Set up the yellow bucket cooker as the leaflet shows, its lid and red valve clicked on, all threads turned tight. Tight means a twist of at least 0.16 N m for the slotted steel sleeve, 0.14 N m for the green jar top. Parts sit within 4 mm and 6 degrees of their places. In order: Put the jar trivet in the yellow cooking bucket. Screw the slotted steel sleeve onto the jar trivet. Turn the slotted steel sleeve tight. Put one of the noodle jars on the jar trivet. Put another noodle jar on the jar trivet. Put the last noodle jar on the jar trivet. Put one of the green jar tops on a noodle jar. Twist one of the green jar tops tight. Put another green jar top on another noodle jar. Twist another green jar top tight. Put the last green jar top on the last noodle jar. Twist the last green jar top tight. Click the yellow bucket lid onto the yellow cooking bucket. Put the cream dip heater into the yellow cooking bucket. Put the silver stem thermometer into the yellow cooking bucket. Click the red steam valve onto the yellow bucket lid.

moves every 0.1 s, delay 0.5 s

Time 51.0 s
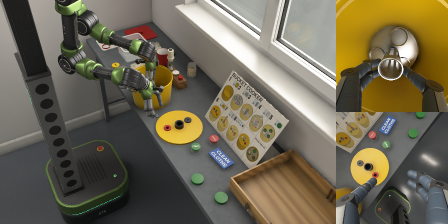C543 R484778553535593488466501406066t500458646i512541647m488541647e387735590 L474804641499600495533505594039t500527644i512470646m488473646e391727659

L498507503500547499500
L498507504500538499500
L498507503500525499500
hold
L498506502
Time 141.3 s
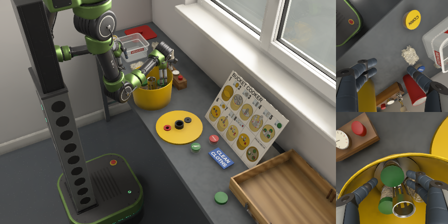C543 R488807649499600498514498401061t500460646i512538646m488539646e440757563 L432809691527594522522471593065t500541645i512460647m488460647e336747625

R499499499501467500500t500512500i500488500m500488500
R500499499501463501500t500512500i500489500m500488500
R499499499501462501500t500505498i500497499m500496499
R499499499501462501500t500520492i500485495m500485495
R499499499501462500500t500502500i500498500m500498500
R499499499501467500500t500516494i500488496m500487496
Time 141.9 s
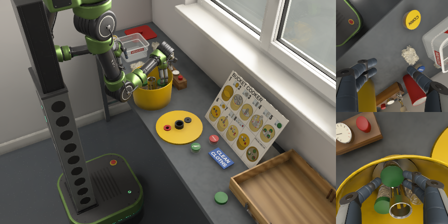C543 R488807649500600498529498404042t500470646i512529646m488529646e442756564 L432809691527594522522471593065t500541645i512460647m488460647e336747625

R499500499501473500500t500494504i500503503m500502503
R499504499500483500500t500507498i500494499m500494499
R500507499500494500500t500491504i500504503m500505503
R500506499500512500500
R500503499500529500500
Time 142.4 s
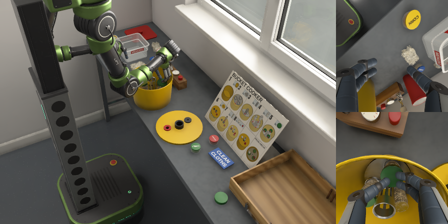C543 R488807649500600500576500435008t500489642i512514644m488514644e448754570 L432809691527594522522471593065t500541645i512460647m488460647e336747625

R499503499500546500500t500495502i500504502m500505502
R500504499500559500500t500495502i500505502m500505502
R500504499500566500500t500494502m500506501
R500504499500567500500i500505501
R499504499501560500500t500493502i500506501m500506501
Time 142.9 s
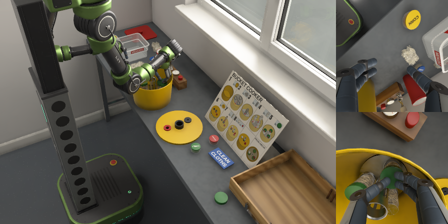C543 R488808649500600500588500452008t500487644i512513645m488512645e450753573 L432809691527594522522471593065t500541645i512460647m488460647e336746625

R499503499501550500500
R499500500501532500500t500493503m500504502
R499496500501514500500t500493503i500504502
R500496500501492500500t500497501i500501500m500501500
R500497500500473500500t500508497i500493498m500493498
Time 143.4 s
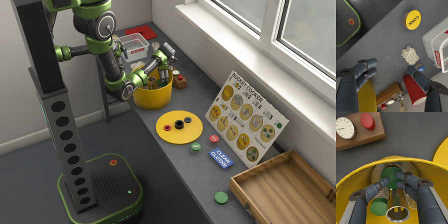C543 R489808649500600499525499403012t500485644i512514646m488516646e441756563 L431809691527594522522471593065t500541645i512460647m488460647e336747625

R500498499500455500500t500503499i500497499m500497499
R498499499500442500500
R499499499501435500500
R499499500501434500500
R499498500501441501500
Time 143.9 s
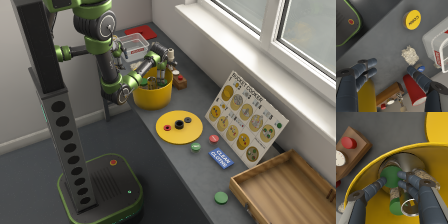C543 R488808649500600500484500401023t500479647i512520647m488520647e438757560 L432809691527594522522471593065t500541645i512460647m488460647e336747625

R499499500501451501500
R499503499500469501500
R499506499500487500500
R499506499500509500500
R500505499500528500500
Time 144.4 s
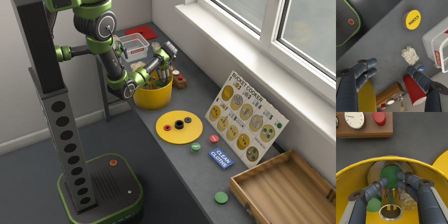C543 R488808648501600499562499421016t500483646i512516646m488516646e445755567 L432809691527594522522471593065t500541645i512460647m488460647e336747625

R500505499499546500500
R501505499499559500500t500498500
R501505499500567500500
R500505498500568499500t500498501
R500504499501561499500
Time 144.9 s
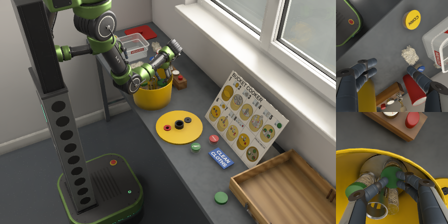C543 R488808649500600501588500453015t500484645i512516646m488516646e450753573 L432809691527594522522471593065t500541645i512460647m488460647e336746625

R500503499501550499500i500501501
R500500499501532499500
R500496499500514500500t500498501m500501501
R500496499500492500500m500500501
R500497500500474500500
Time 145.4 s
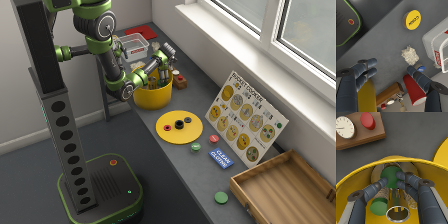C543 R488808649500600499525499403016t500483645i512516646m488516646e441756563 L432809691527594522522471593065t500541645i512460647m488460647e336747625

R499498499500455500500t500501500m500499500
R498499499501442500500t500501500
R499498500501435500500
R499499500501434500500
R500498500501441501500
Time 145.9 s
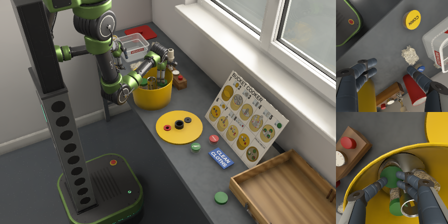C543 R488808649500600499484499401018t500482646i512517647m488517647e438757560 L432809691527594522522471593065t500541645i512460647m488460647e336747625

R499499500501451501500
R499499500500469501500
R499499499
hold
R499499499500499500500
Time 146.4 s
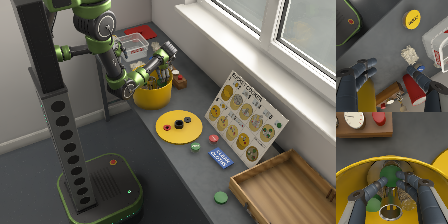C543 R488808648501600499561499421017t500482646i512517647m488516647e445755567 L432809691527594522522471593065t500541645i512460647m488460647e336747625

hold
hold
R500504499
R500507499500503500500
R500507499500514500500
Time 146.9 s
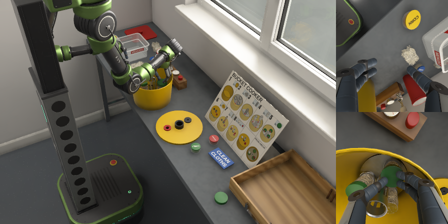C543 R488807649500600500590500456017t500482646i512517647m488516647e450753573 L432809691527594522522471593065t500541645i512460647m488460647e336747625

R499505499500529500500
R499505499500546500500
R500505499500558500500
R500505499500566500500i500499500
R500505499500567500500i500499499m500500499
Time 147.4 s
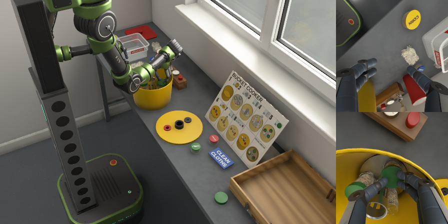C543 R488808649500600500589500454017t500482646i512517647m488516647e450753573 L432809691527594522522471593065t500541645i512460647m488460647e336747625

R500505499501560500500
R500504499501549499500
R500500499500531499500
R499496498500513499500t500498501i500501501m500500501
R500496499500492500500
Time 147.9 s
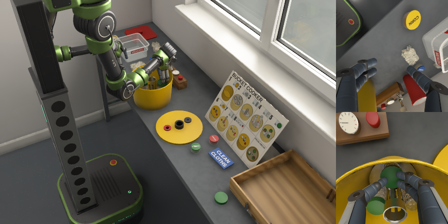C543 R488808649500600499534499406017t500483645i512517647m488517647e443756565 L431809691527594522522471593065t500541645i512460647m488460647e336747625

R499497499500473500500t500499500
R500498499500455500500
R499499499500442500500
R499499500501435500500
R499499500501434501500
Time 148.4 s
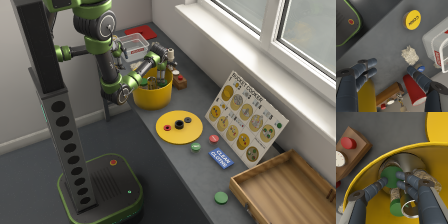C543 R488808649500600500482500402017t500482646i512516646m488517646e438757560 L432809691527594522522471593065t500541645i512460647m488460647e336747625

R499498500501441501500
R499499500500451501500
R499503499500469500500
R499506499500487500500
R499506499500509500500
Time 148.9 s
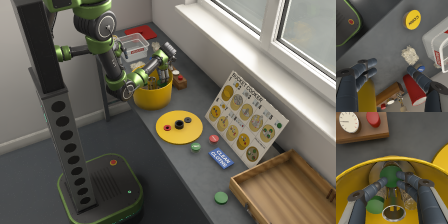C543 R488808648501600500553499416017t500482646i512517647m488517647e443756565 L432809691527594522522471593065t500541645i512460647m488460647e336747625

R499505499500528500500
R500505499500546500500
R500505499500559500500
R500505499500567500500
R500505499500568500500t500501501i500499500
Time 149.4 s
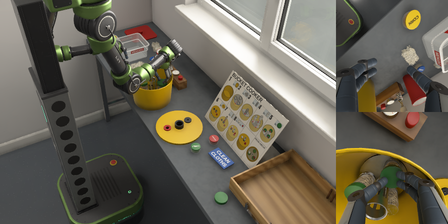C543 R488809649500600500589500455017t500482645i512517647m488516647e450753573 L432809691527594522522471593065t500541645i512460647m488460647e336747625

R500505499501561500500
R500504499501550500500
R500501499501532499500
R500497499501514499500m500500499
R500497499500492500500i500501500
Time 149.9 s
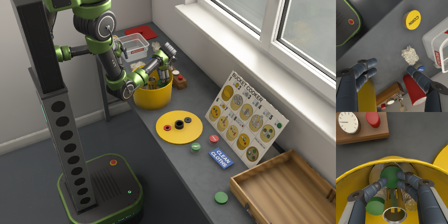C543 R488809649500600499534499406017t500482645i512517647m488517647e443756565 L431809691527594522522471593065t500541645i512460647m488460647e336747625

R499497499500474500500t500499500 L500499499
R499498499500455500500
R499499499500442500500m500500501
R499498500501435500500
R499498500501434501500
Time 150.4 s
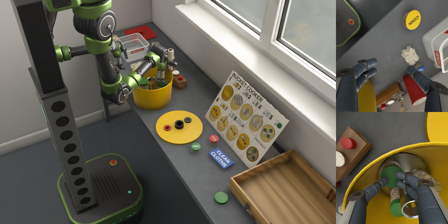C543 R488808649500600500482500402016t500483646i512516647m488516646e438757560 L432809691527594522522471593065t500541645i512460647m488460647e336747625

R499499500501441501500
R499500500501451501500
R499503499500469501500
R499506499500487500500
R500506499500509500500
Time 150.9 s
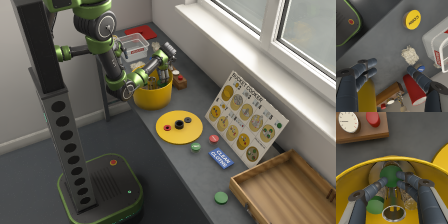C543 R488808648501600499553499415017t500482646i512517647m488517647e443756565 L432809691527594522522471593065t500541645i512460647m488460647e336747625

R500505499500528500500
R500505499499546500500
R500505499499559500500
R500506499500567499500
R500505499500568499500
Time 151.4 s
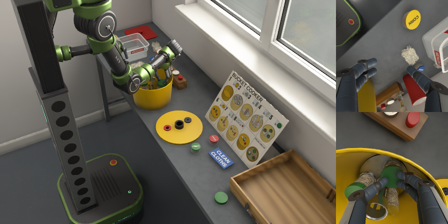C543 R488809649500600500589500455017t500483646i512517647m488517647e450753573 L432809691527594522522471593065t500541645i512460647m488460647e336746625

R500505499501561499500t500499500
R501504499501550499500
R500501500501532499500
R500497500501513500500t500498501m500499500
R499497500501486500500
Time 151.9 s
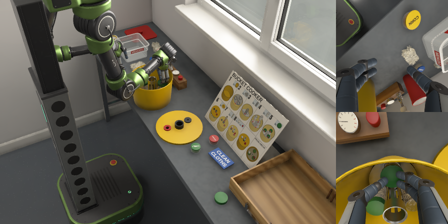C543 R488809649500600499535499406016t500483645i512517647m488516647e443756565 L432809691527594522522471593065t500541645i512460647m488460647e336747625

R499497500501467500500
R499497500501468499500t500501500
Rt500501500
hold
hold
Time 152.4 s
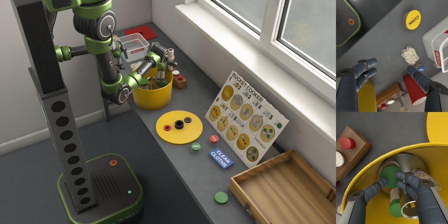C543 R488809649500600499483499401017t500482645i512517647m488517647e438757560 L432809691527594522522471593065t500541645i512460647m488460647e336747625

R500500499
R500500499500498500500t500496500i500504500m500504500
R500500499500492500500t500487500i500512500m500512500
R499500499500485500500t500480500i500520500m500520500
R499500499500480501500t500482500i500519500m500519500
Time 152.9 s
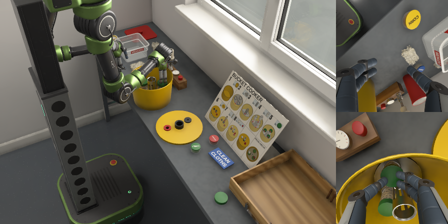C543 R488808649501600500515500401017t500483646i512517647m488516647e440757562 L432809691527594522522471593065t500541645i512460647m488460647e336747625

R499499499500478501500i500512500
R499499499500477500500
R499499499500477500500
R499500499500477500500
R499501499500478500500
R499504500500485500500
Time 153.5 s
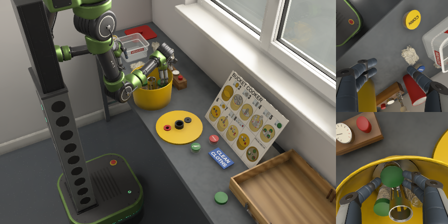C543 R488808649500600500529500404051t500465646i512533647m488533647e441756563 L432809691527594522522471593065t500541645i512460647m488460647e336747625

R499508499
R499509499
R499509499
hold
R499503499
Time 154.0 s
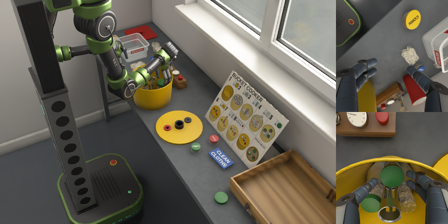C543 R488808649500600500560500420061t500460646i512538647m488539647e445755567 L432809691527594522522471593065t500541645i512460647m488460647e336747625

hold
hold
hold
Rt500504500i500496500m500496500
Rt500511500i500489500m500488500
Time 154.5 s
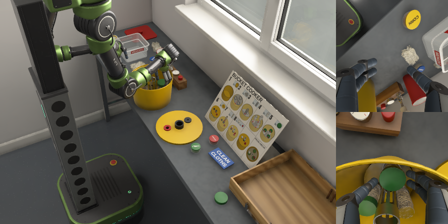C543 R488812649500600500565500424061t500460646i512538647m488539647e446755568 L432809691527594522522471593065t500541645i512460647m488460647e336747625

Rt500513498i500490499m500490499
Rt500529490i500477494m500478494
Rt500544478i500465487m500466487
Rt500546475i500461484m500462485
R499500499t500543477
R498507499t500542478i500460484m500461485
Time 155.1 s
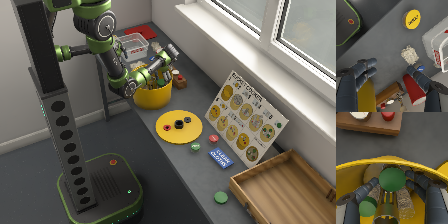C543 R488812649500600500565500424054t500464646i512535647m488535647e446755568 L432809691527594522522471593065t500541645i512460647m488460647e336747625

R497515499
R497516498500507500500
R497516497500514501500t500543477i500462486m500463487
R497515496500524501500
R498514496500530502500
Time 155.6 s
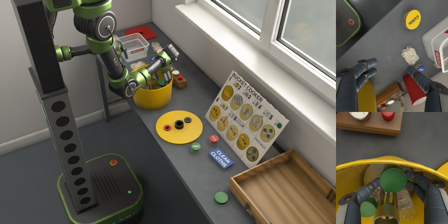C543 R488812649500600500565500424047t500470644i512534647m488534646e446755568 L432809691527594522522471593065t500541645i512460647m488460647e336747625

R498514496500535502500
R498514496501535502500
R497514496501532501500
R497514496501526501500
R498513496501517501500
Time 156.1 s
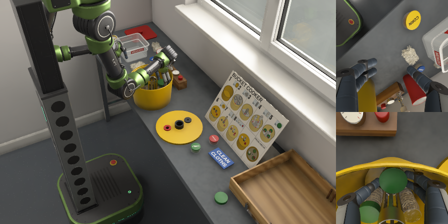C543 R488814649502600500553499416047t500469643i512534646m488533645e444755567 L431809691527594522522471593065t500541645i512460647m488460647e336746625

hold
hold
R498514497
hold
R498513497t500533486i500470491m500471492
